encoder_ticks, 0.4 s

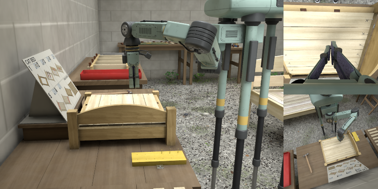R joints -71 110 75 123 -116 -94 -55, 588 40 207, -4 4 -100, 0 100 4, 2. Torso joints 598. Base. Camera 645 1261 489, -7 -96 -26, -100 8 -1
1235,3304,2896,3451,730,977,1420,2,598,0,0,2048

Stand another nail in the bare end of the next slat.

1425,3292,2930,3426,749,992,1266,0,598,0,0,2048
